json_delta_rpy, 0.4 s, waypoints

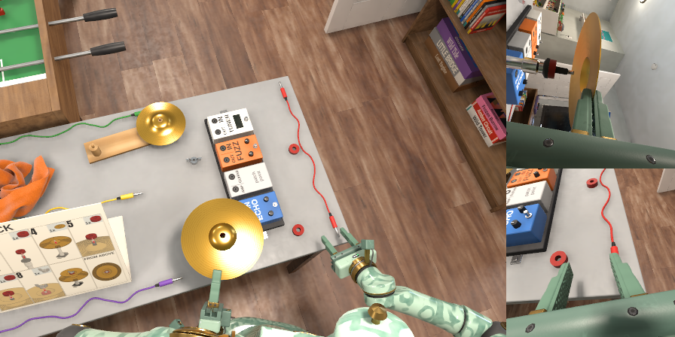R 419 -64 73, 69 44 -57, 54 -84 0, 50. L 244 236 184, 97 6 23, -23 2 97, 1. Base. Camera 117 215 1204, 38 -2 -93, 17 -98 8

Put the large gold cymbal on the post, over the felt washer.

{"right": {"position": {"x": -0.2, "y": -0.1, "z": 0.0}}, "left": {"position": {"x": 6.0, "y": -1.5, "z": -26.8}, "rotation": {"roll": 0.0, "pitch": -0.4, "yaw": 0.0}, "grip": 0.00}}
